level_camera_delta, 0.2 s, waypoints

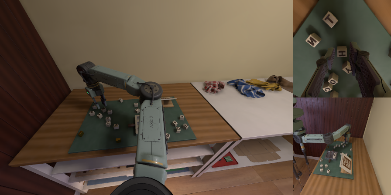R -308 445 489, 0 100 0, 64 0 77, 31. Base. Camera 515, 0 62 79, 100 0 0

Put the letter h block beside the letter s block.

R500525500500500500500 B499500500
